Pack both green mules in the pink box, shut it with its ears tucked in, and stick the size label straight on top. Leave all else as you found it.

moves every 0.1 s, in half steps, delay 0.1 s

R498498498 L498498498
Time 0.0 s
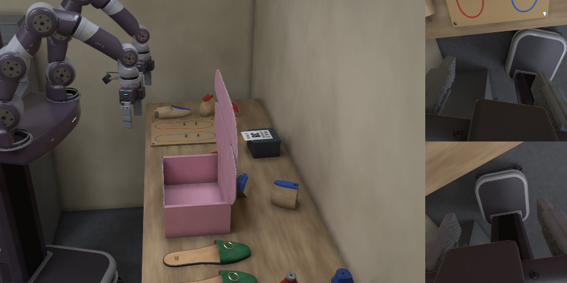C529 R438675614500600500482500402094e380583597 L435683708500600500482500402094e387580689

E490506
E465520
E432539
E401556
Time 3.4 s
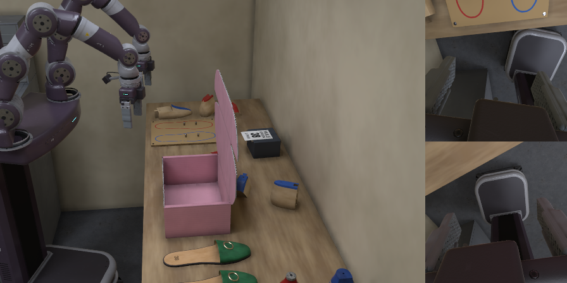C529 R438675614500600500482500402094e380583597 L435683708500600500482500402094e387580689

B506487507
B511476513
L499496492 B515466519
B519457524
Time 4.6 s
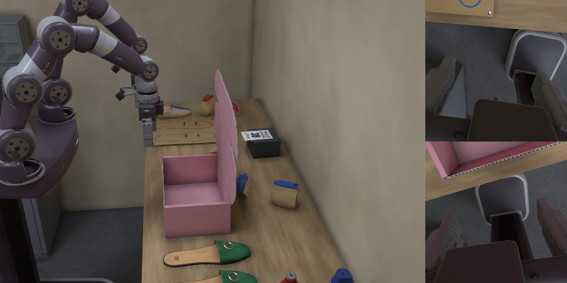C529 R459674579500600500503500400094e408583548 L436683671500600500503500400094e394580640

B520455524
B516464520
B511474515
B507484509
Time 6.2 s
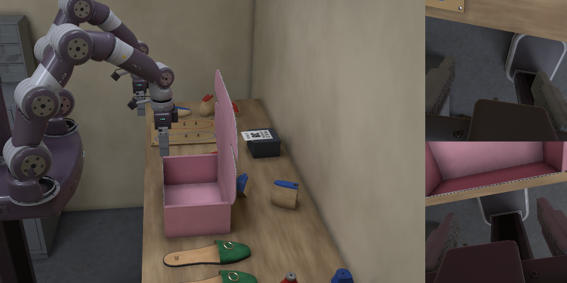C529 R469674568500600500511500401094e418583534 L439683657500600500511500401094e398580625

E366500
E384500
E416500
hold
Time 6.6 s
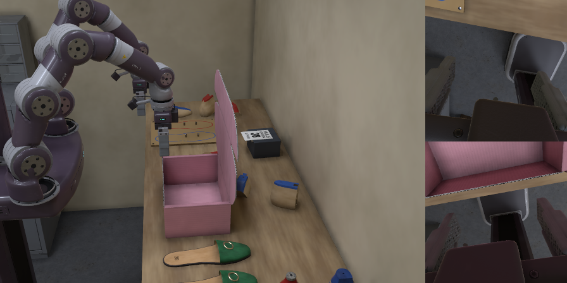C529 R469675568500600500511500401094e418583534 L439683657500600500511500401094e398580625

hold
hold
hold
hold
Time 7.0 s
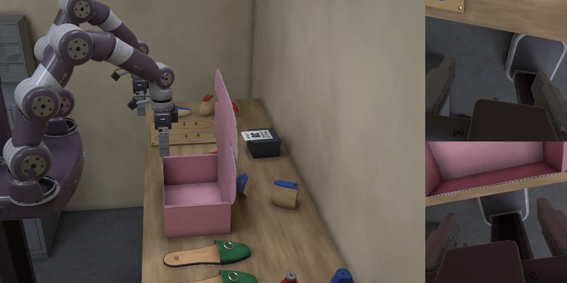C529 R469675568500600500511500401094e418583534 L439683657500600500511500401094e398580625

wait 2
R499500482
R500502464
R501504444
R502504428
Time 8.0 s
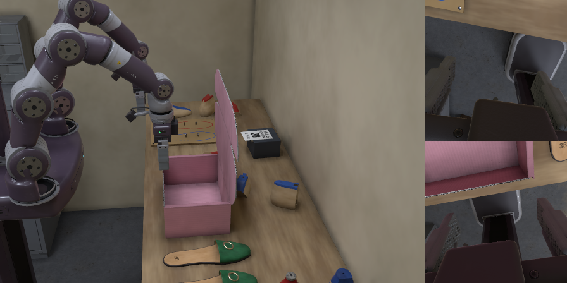C529 R470676549500600501511501401094e417581526 L439683657500600500511500401094e398580625

R507508411
R503508412
R503508412
R505508412
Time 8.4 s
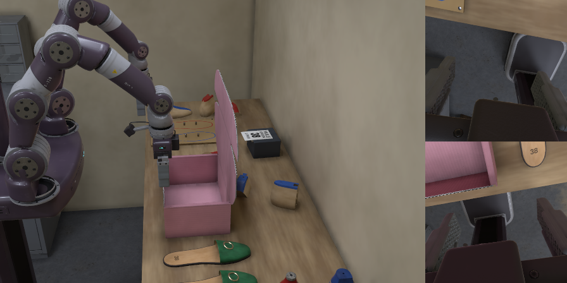C529 R472679528500600501511501401094e417580518 L439683657500600500511500401094e398580625

R506510409
R507512411
R507510415
R505506424
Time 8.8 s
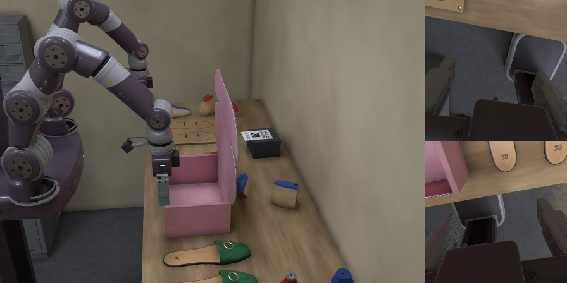C529 R473681510500600501511501401094e419582511 L439683657500600500511500401094e398580625

R504504438
R503504456
R501502476
R499500490
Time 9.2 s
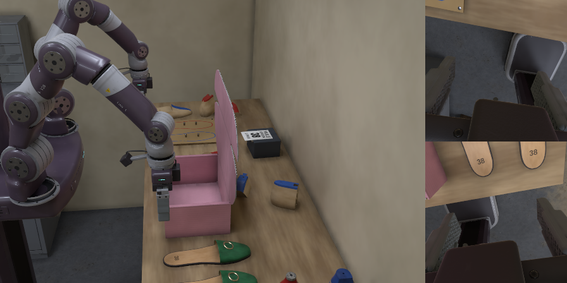C529 R474683498500600500511501401094e421583507 L439683657500600500511500401094e398580625

hold
R498498500
hold
hold
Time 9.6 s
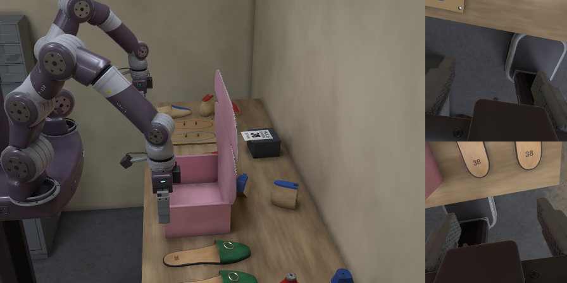C529 R474683498500600500511500401094e421583507 L439683657500600500511500401094e398580625

hold
R496496500
hold
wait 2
R510510505500498500486
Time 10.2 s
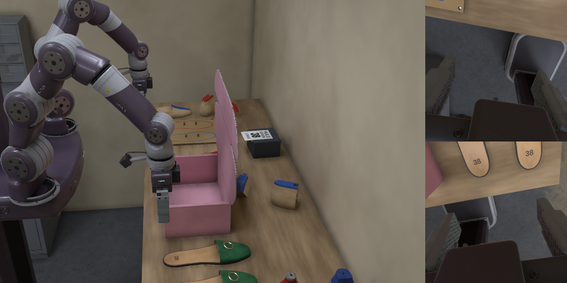C529 R474682498500600500511500401094e420582507 L439683657500600500511500401094e398580625

R523524515500496500500
R538538524500496500500
R546548531502494498500
R548558535502494498500
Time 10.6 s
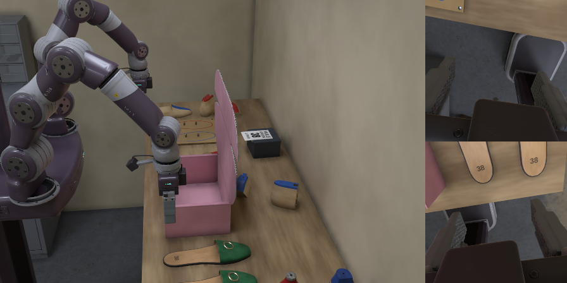C529 R479687501499600500513500401080e426586508 L439683657500600500511500401094e398580625

R544566533500494498500
R538570528500494498500
R531574522500494498500
R525578518502494498500
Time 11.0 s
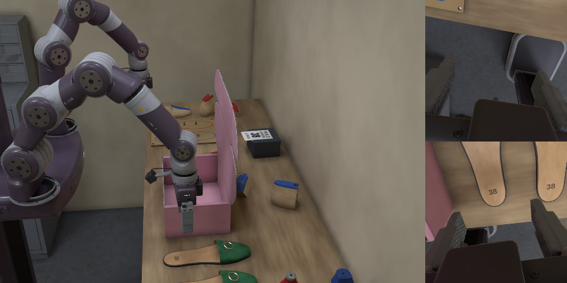C529 R489703508499600500518500402080e442598511 L439683657500600500511500401094e398580625

R519580513
R513578509
R508572507
R504558504
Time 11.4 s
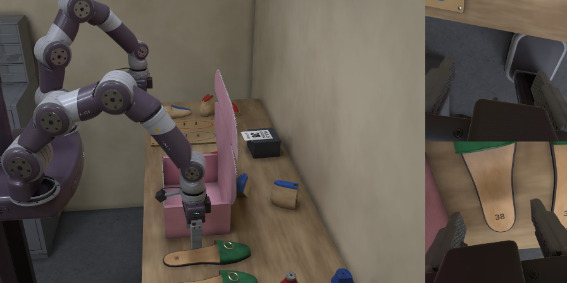C529 R493720511499600500520501402080e450610512 L439683657500600500511500401094e398580625

R502544500
R498524500
R498506500
hold
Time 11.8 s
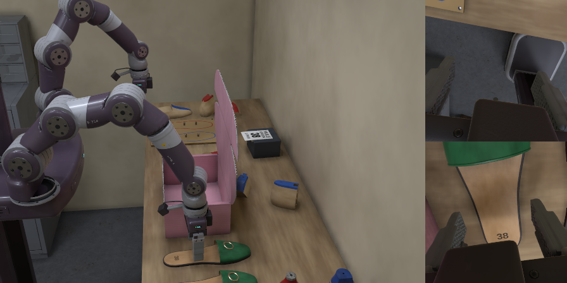C529 R494728511500600501520501402080e453614512 L439683657500600500511500401094e398580625

hold
hold
R500502498
R500506498
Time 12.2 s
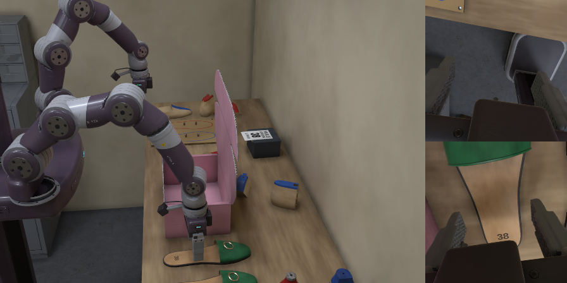C529 R494728511500600501520501402080e453614512 L439683657500600500511500401094e398580625

R500508500
R498508502
R498510502
R498510500498500500500
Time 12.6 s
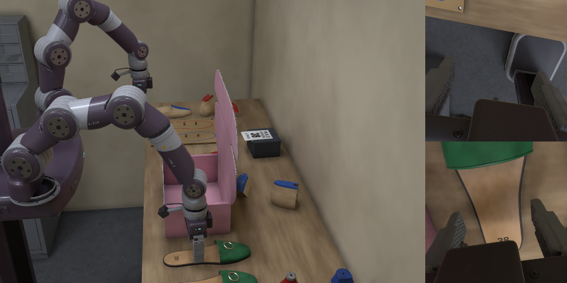C529 R494730512500600501520501402080e454616512 L439683657500600500511500401094e398580625

R498510500
R500510500
R500510498
R500508498
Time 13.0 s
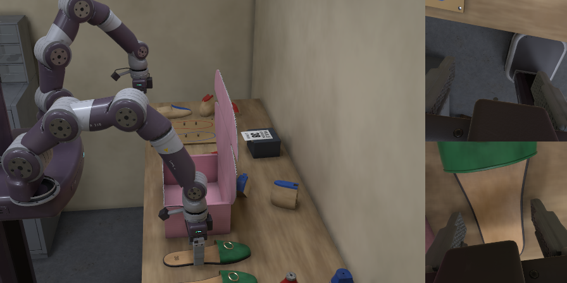C529 R494733512500600500520500402080e455618512 L439683657500600500511500401094e398580625

R498508500500500498500
R498508502
R498506500
R498504498
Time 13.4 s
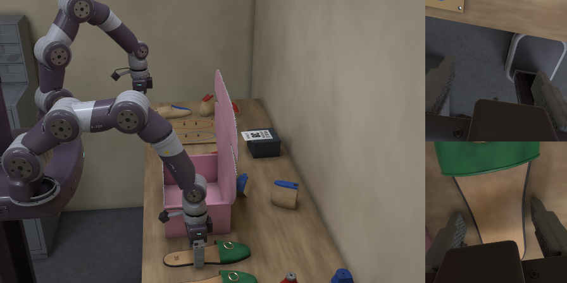C529 R494735512500600499520499402080e455619512 L439683657500600500511500401094e398580625

R498502498
hold
hold
R498498500500502500465
hold
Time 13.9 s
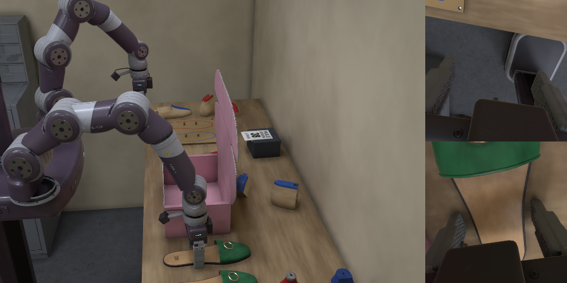C529 R494735512500600499520499402080e455620512 L439683657500600500511500401094e398580625

R498498500500500500500
hold
hold
hold
R498482498
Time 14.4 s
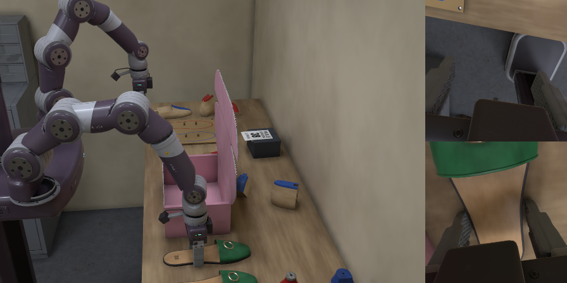C529 R494735512500600499519499402067e455620512 L439683657500600500511500401094e398580625

R498462496
R496440496
R492424497500498500500
R486408499500488502500
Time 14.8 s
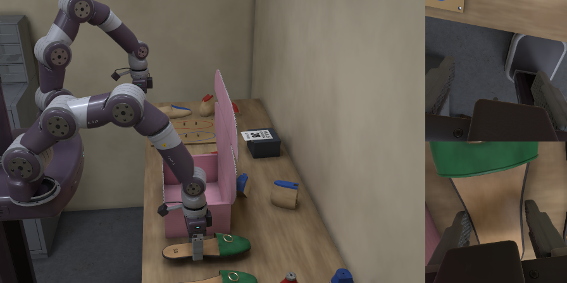C529 R493724511500600499520499402067e451611512 L439683657500600500511500401094e398580625

R478396503500478502500
R473396512500472500500
R473406520500470500500
R481432523500470502500
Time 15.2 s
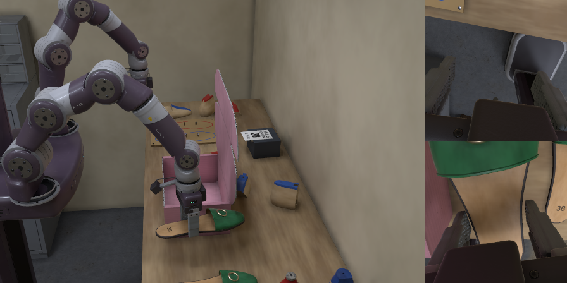C529 R489704513500600499538499407067e440597513 L439683657500600500511500401094e398580625

R490458527500468502500
R496476532502466500500
R500482536502464500500
R501488542502464500500
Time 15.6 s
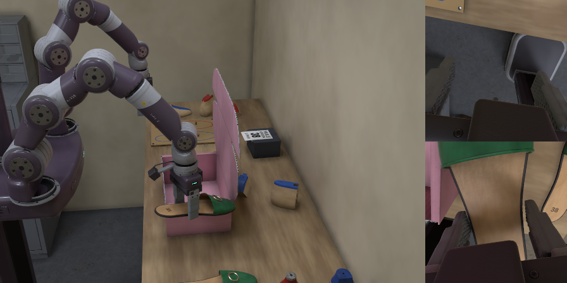C529 R488698519500600500556500417067e437594516 L439683657500600500511500401094e398580625

R501490548500466498500
R501492552500466498500
R499492554502464500500
R497494554504464500500
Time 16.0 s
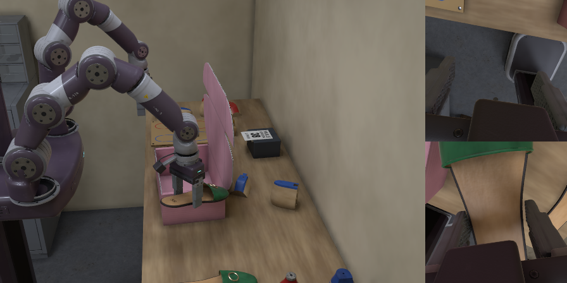C529 R488696530500600499577500436067e436594522 L439683657500600500511500401094e398580625

R497494556502464500500
R497494554502464500500
R495496554502464500500
R493498551502464500500
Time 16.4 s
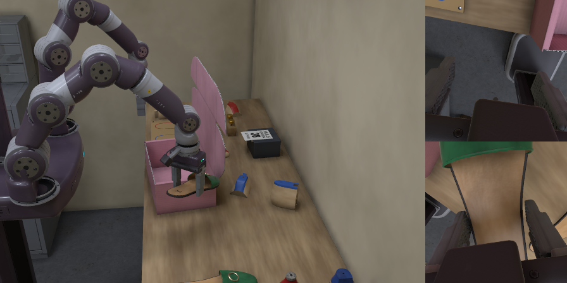C529 R488696542500600499591500458067e436595528 L439683657500600500511500401094e398580625

R491500549502464500500
R491502549502464500500
R493506547502464498500
R493508547502464500500
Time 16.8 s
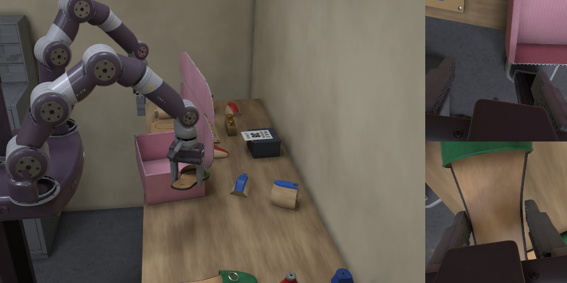C529 R487696551500600500598500480067e436595531 L439683657500600500511500401094e398580625

R493510545502466500500
R493512543502468500500
R492514539502472498500
R494512530502476500500
